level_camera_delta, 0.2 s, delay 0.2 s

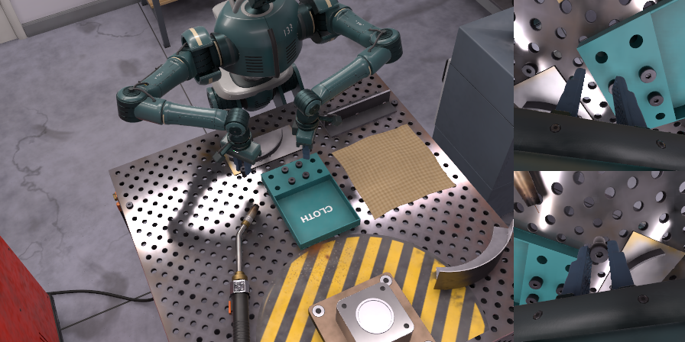R -147 1376 1088, -1 100 1, -86 -2 51, 21. L 50 1391 1160, 0 100 0, -26 0 -96, 34. Base. Camera 2322, -6 79 61, 100 8 0

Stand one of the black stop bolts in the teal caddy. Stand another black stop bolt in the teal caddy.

R586498471498509500494 L579498566500480500500 B500500500
